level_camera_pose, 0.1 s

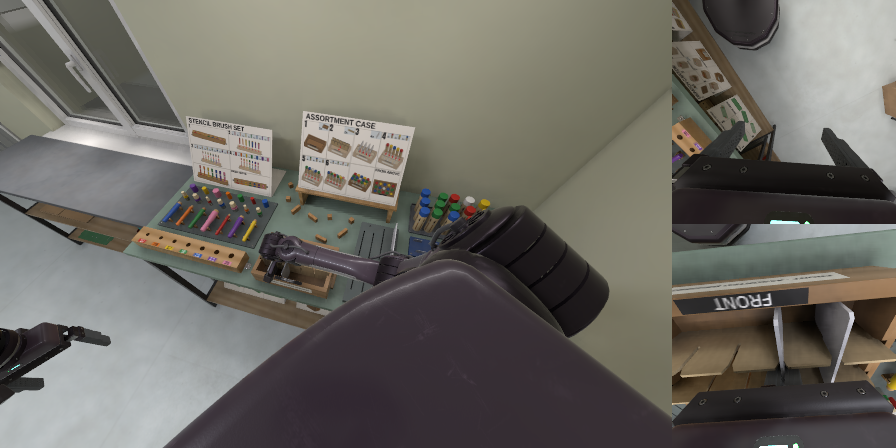R -165 782 395, 7 95 29, -97 0 25, 2. L -555 565 48, 0 100 0, -76 0 -65, 110. Base. Head -41 54. Camera 1632, 0 81 58, 100 0 0
R459696349507595529403500525002 L361641262500600500424500435110 B500500500 E500500

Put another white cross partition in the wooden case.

R459696349507595529403500525024
